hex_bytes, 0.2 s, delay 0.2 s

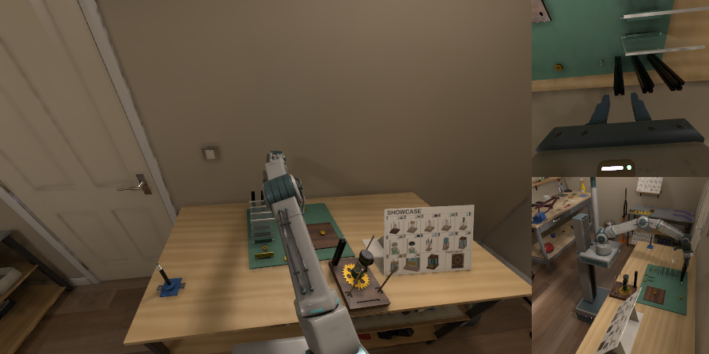R 35 600 800, -4 96 28, -99 -1 -12, 38. Base. Camera 810, 0 55 83, 100 0 0

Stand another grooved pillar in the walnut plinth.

8627F39507F98047E5A7F800800800
